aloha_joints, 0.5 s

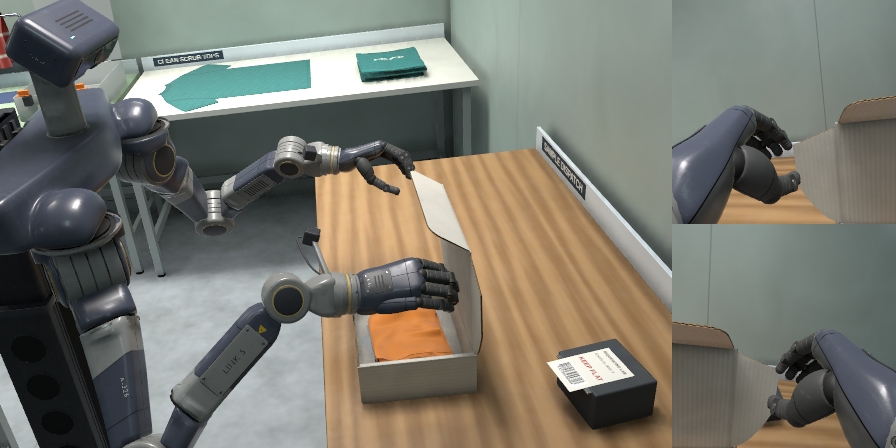R joints 62 42 -66 114 19 -46 54, 587 -210 266, 67 39 -64, 75 -32 59, 28, tips 15 25 124, 21 68 126, 4 69 125, -13 69 122, -27 71 110. L joints 61 42 -66 113 18 -45 54, 592 199 265, 66 -40 -64, -75 -30 -59, 28, tips 15 -25 124, 21 -68 126, 4 -68 125, -13 -68 121, -27 -70 110. Torso joints 557. Base. Camera 449 -1080 860, 0 88 -47, 99 -5 -10
[1.060, 0.736, -1.153, 1.971, 0.317, -0.794, 0.946, 0.29, 0.015, -0.025, 0.124, 0.021, -0.068, 0.126, 0.004, -0.068, 0.125, -0.013, -0.068, 0.121, -0.027, -0.070, 0.110, 1.091, 0.731, -1.152, 1.989, 0.328, -0.810, 0.940, 0.29, 0.015, 0.025, 0.124, 0.021, 0.068, 0.126, 0.004, 0.069, 0.125, -0.013, 0.069, 0.122, -0.027, 0.071, 0.110, 0.557, 0.000, 0.000, 0.000]

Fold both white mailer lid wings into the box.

[1.081, 0.991, -1.093, 1.704, 0.953, -0.821, 0.862, 0.30, 0.015, -0.025, 0.124, 0.021, -0.068, 0.126, 0.004, -0.069, 0.125, -0.013, -0.068, 0.121, -0.027, -0.071, 0.110, 1.103, 0.969, -1.070, 1.723, 0.942, -0.850, 0.859, 0.29, 0.015, 0.025, 0.125, 0.021, 0.069, 0.125, 0.004, 0.069, 0.125, -0.013, 0.069, 0.122, -0.027, 0.071, 0.110, 0.556, 0.000, 0.000, 0.000]
